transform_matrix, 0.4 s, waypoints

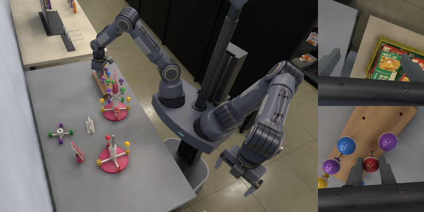R 254 -591 90, -1 1 -100, 90 43 0, 27. L 380 402 394, 0 0 -100, 0 100 0, 110. Base. Camera 857 428 1068, -54 -44 -72, -73 67 13
right matrix: -0.432 0.902 -0.007 0.254 0.902 0.432 0.007 -0.591 0.009 -0.003 -1.000 0.090; gripper: 0.027
left matrix: -1.000 0.000 -0.002 0.380 0.000 1.000 0.002 0.402 0.002 0.002 -1.000 0.394; gripper: 0.110
base: 0.000 0.000 0.000

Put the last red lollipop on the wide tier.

right matrix: -0.425 0.905 -0.006 0.271 0.905 0.425 0.008 -0.588 0.010 -0.002 -1.000 0.162; gripper: 0.022
left matrix: -1.000 0.000 -0.001 0.380 0.000 1.000 0.001 0.402 0.001 0.001 -1.000 0.394
